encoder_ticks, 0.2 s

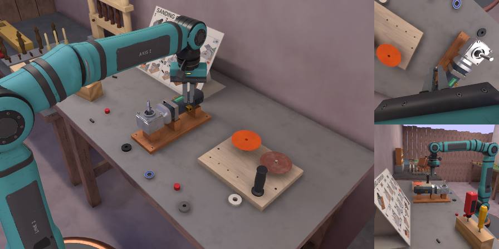R joints -37 -2 98 0 83 -40, 526 343 194, 0 -1 -100, -97 24 0, 8. Base. Camera 341 -538 810, 16 76 -63, 98 -20 0
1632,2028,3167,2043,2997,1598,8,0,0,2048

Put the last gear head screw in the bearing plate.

1555,2008,3179,2048,3004,1675,0,0,0,2048
